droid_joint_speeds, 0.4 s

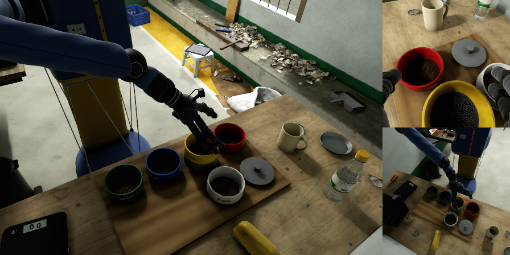R joints 111 22 -117 110 -25 -13 -152, 809 191 141, 41 61 -67, 84 -54 3, 143, tips 0 -83 177, 15 82 178, -15 82 178. Torso joints 629. Base. Camera 1280 -245 756, -59 42 -69, 55 84 4

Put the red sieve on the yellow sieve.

[0.01, -0.14, -0.06, -0.29, 0.08, 0.66, -0.49, 0.06, 0.000, 0.000, 0.000, 0.000, 0.000, 0.000, 0.000, 0.000, 0.000, 0.003, 0.000, 0.000, 0.000]
